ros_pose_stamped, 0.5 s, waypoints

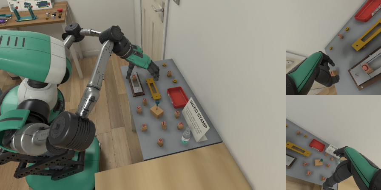R 568 -21 276, 0 0 -100, 100 0 0, 96, tips 15 -12 123, 21 106 124, 4 106 125, -13 107 122, -28 104 102. L 570 355 78, -2 18 -98, -99 -12 0, 20, tips 15 -23 124, 15 -71 125, 6 -44 74, -10 -40 66, -21 -39 59. Camera 521 -605 765, 6 69 -72, 99 -10 -1
right_pose: {position: {x: 0.5681, y: -0.0208, z: 0.2755}, orientation: {x: -0.707, y: -0.707, z: 0.000, w: 0.000}}
right_gripper: {position: 0.0960}
right_thumb: {thumb_x: 0.0149, thumb_y: -0.0120, thumb_z: 0.1231}
right_index: {index_x: 0.0211, index_y: 0.1056, index_z: 0.1242}
right_middle: {middle_x: 0.0039, middle_y: 0.1063, middle_z: 0.1253}
right_ring: {ring_x: -0.0126, ring_y: 0.1067, ring_z: 0.1216}
right_little: {little_x: -0.0282, little_y: 0.1043, little_z: 0.1022}
left_pose: {position: {x: 0.5696, y: 0.3554, z: 0.0776}, orientation: {x: -0.744, y: 0.662, z: 0.068, w: 0.063}}
left_gripper: {position: 0.0198}
left_thumb: {thumb_x: 0.0152, thumb_y: -0.0227, thumb_z: 0.1242}
left_index: {index_x: 0.0152, index_y: -0.0714, index_z: 0.1254}
left_middle: {middle_x: 0.0061, middle_y: -0.0437, middle_z: 0.0739}
left_ring: {ring_x: -0.0100, ring_y: -0.0401, ring_z: 0.0660}
left_little: {little_x: -0.0211, little_y: -0.0393, little_z: 0.0594}

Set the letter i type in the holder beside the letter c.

right_pose: {position: {x: 0.5680, y: -0.0210, z: 0.2758}, orientation: {x: -0.707, y: -0.707, z: 0.000, w: 0.000}}
left_pose: {position: {x: 0.5853, y: 0.4059, z: 0.0669}, orientation: {x: -0.742, y: 0.670, z: -0.001, w: 0.002}}
left_gripper: {position: 0.0199}
left_thumb: {thumb_x: 0.0154, thumb_y: -0.0226, thumb_z: 0.1242}
left_index: {index_x: 0.0152, index_y: -0.0715, index_z: 0.1255}
left_middle: {middle_x: 0.0061, middle_y: -0.0438, middle_z: 0.0741}
left_ring: {ring_x: -0.0101, ring_y: -0.0399, ring_z: 0.0659}
left_little: {little_x: -0.0209, little_y: -0.0387, little_z: 0.0588}
